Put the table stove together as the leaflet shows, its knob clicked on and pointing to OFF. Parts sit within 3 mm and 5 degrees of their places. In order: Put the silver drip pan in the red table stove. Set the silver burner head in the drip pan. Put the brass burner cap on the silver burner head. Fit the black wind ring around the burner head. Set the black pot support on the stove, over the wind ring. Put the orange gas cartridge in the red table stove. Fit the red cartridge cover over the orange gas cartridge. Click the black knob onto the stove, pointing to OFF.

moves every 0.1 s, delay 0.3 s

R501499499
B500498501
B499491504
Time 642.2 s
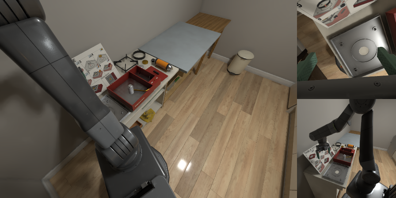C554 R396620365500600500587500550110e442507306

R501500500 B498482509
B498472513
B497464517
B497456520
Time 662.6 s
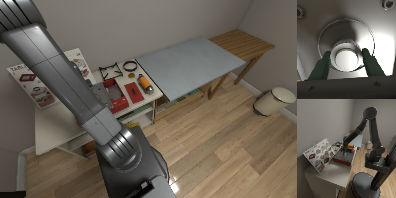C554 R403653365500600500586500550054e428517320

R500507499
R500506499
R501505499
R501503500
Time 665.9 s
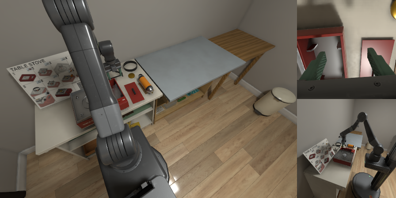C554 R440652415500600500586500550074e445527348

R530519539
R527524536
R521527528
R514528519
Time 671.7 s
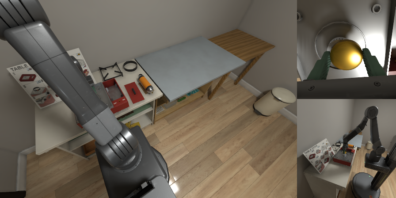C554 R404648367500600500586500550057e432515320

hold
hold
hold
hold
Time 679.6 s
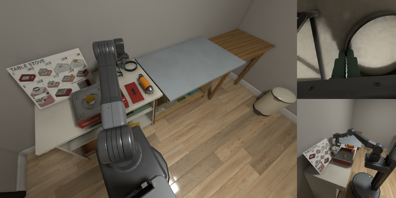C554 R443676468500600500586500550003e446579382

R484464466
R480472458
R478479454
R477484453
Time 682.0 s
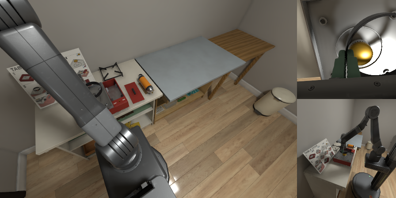C554 R392644364500600501586499550003e428515315

R501508499
hold
hold
hold
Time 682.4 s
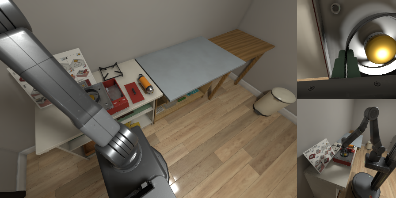C554 R389652357500600500586500550003e422517314

hold
hold
hold
R502499500
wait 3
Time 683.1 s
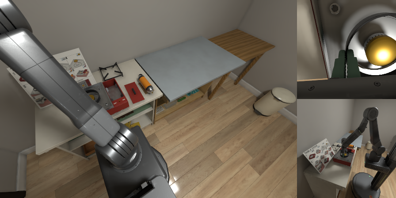C554 R389652357500600500586500550003e422518315

R501503500
R502507500
R502508500
R501507499
R501505499
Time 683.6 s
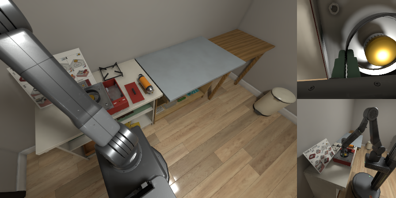C554 R389653357500600500586500550003e422518315

R501504499
hold
hold
hold
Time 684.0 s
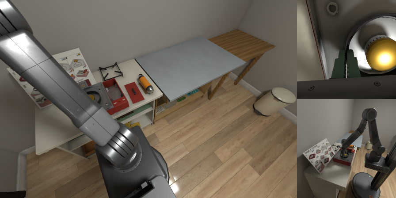C554 R390656357500600500586500550003e420520317

R501500500500500500512
hold
hold
R501499499
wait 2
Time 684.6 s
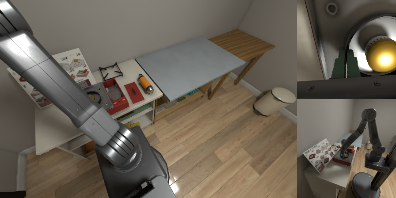C554 R390657357500600500586500550003e419520317

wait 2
R501490500
R501479501
R503474505500502500500
R505475512500504500500
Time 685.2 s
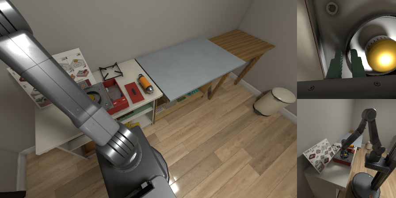C554 R390657357500600500586500550015e419520317

R508482527500508500500
R512489540500512500509
R514496548500514500500
R515500550500515500500
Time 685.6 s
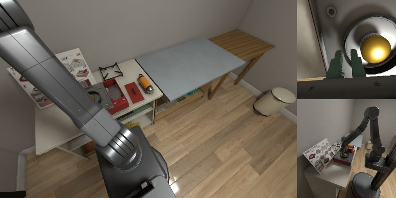C554 R390648360500600500588500548015e425516315

R515504550500515500500
R515505550500515500500
R515506550501515500500
R515506550501514500500
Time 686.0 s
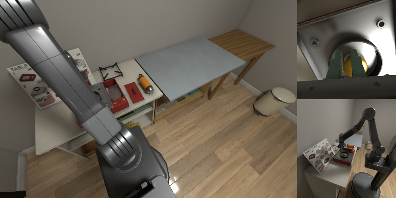C554 R396645379500600500595500530015e428519324

R514506549501514500500
R514506549500515500500
R514508549500515500500
R515510549501514500500
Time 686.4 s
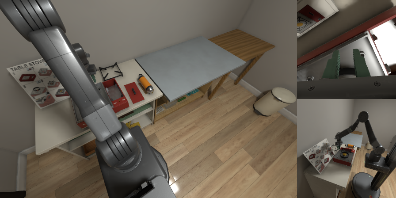C554 R402648400500600500600500509024e428526338

R514513547501514500500
R513515545501513500500
R511518537500511500500
R508520527500508500500
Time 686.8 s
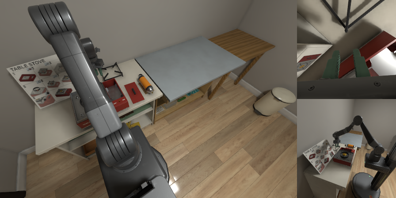C554 R408652422500600499599500487024e430537351

R504517515501505500500
R502513506
R501506501
hold
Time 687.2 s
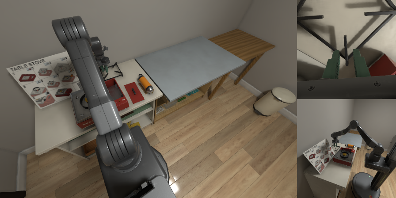C554 R412660438500600499596500471024e431550363

hold
hold
hold
R499499498
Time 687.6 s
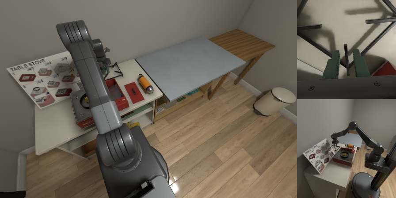C554 R413663440500600500595500469024e431552365

hold
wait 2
R500508499
R500516498
R501518498
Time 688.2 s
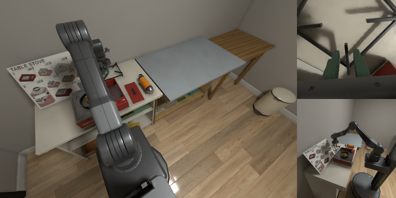C554 R412663439500600500595500469024e430552364

R500512499
R500506499
hold
hold
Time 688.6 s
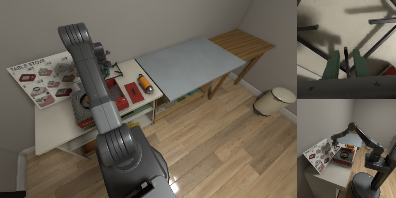C554 R413669439500600500595500469024e430555366

R501499500500500500476
hold
hold
hold
hold
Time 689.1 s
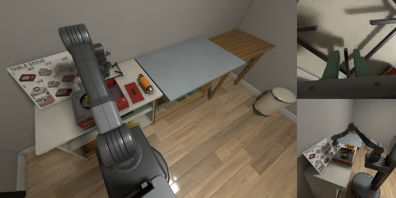C554 R412670439500600500595500469024e429556366

hold
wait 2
R500487499
R500474498
R501459494
